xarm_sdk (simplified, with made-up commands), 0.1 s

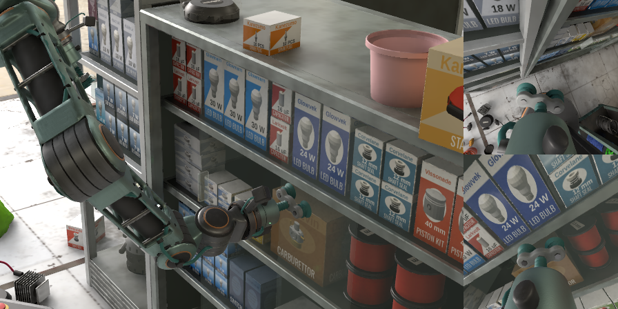R 424 -586 758, 99 -17 1, -16 -93 -34, 0. L 418 54 814, 29 -45 -84, -70 -70 13, 40. Camera -546 -1381 1427, 64 64 -42, 71 -71 1
right.set_servo_cartesian([423.6, -586.1, 757.7, -89.0, -70.2, -100.6])
right.set_gripper_position(0)
left.set_servo_cartesian([417.7, 54.0, 814.5, 171.3, -31.3, -40.3])
left.set_gripper_position(850)

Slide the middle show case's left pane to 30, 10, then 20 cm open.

right.set_servo_cartesian([422.4, -589.8, 757.7, -89.1, -70.6, -101.0])
left.set_servo_cartesian([417.8, 53.0, 814.6, 171.3, -31.3, -40.4])
